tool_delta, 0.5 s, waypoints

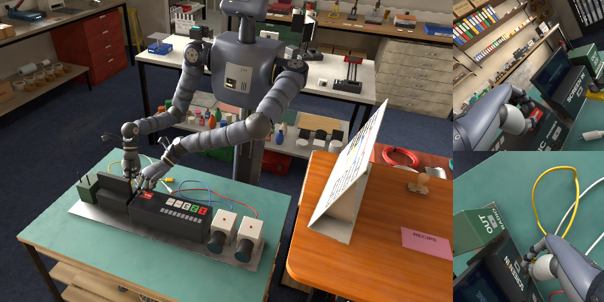R -389 919 969, 12 38 -92, -14 92 36, 0, tips 12 48 121, 21 43 122, 7 67 130, -10 43 56, -22 42 51. L -280 859 863, -26 94 -24, 70 35 62, 16, tips 15 -32 124, 24 -62 125, 6 -63 125, -10 -40 66, -21 -39 60. Base. Camera 979, 2 60 80, 100 -4 0

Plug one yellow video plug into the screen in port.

R503497503493513499500t505505498i500502501m499480492r500500500l500500500 L500500501500500500502t500502500i500500500m500500500r500501500l500500500 B500500500
